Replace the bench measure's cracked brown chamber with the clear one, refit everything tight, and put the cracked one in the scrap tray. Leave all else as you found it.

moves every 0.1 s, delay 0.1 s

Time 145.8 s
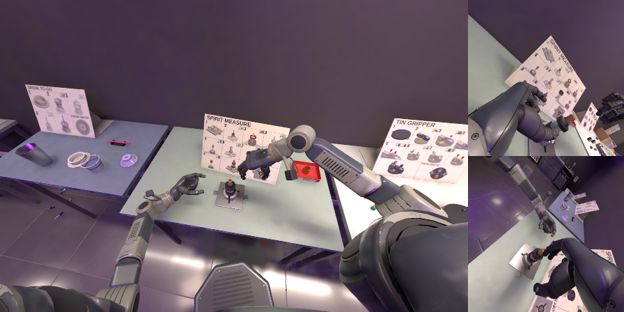C551 R521630332500600504401500512060t515509624i524584625m506584625r490541566l478539559e608595286 L466654337600500503503500400040t515491625i515416625m506457574r490460566l479461559e430634238 E491550

R500499499
hold
hold
hold
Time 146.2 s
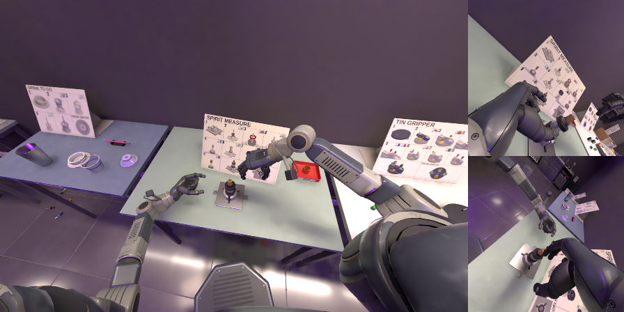C551 R521630332501600504401500512060t515509624i524584625m506584625r490541566l478539560e608595286 L466654337600500503503500400040t515491625i515416625m506457574r490460566l479461559e430634238 E491550

hold
hold
hold
hold
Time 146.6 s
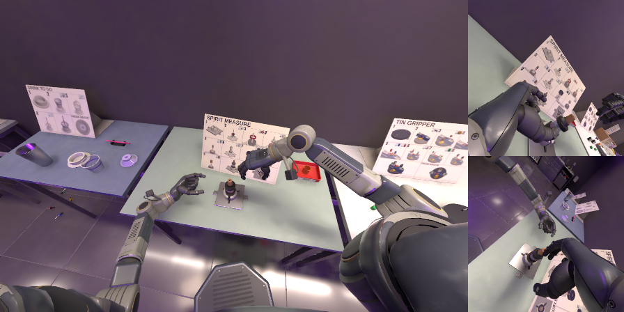C551 R521630332501600504401500512060t515509624i524584625m506584625r490541566l478539560e608595286 L466654337600500503503500400040t515491625i515416625m506457574r490460566l479461559e430634238 E491550

done
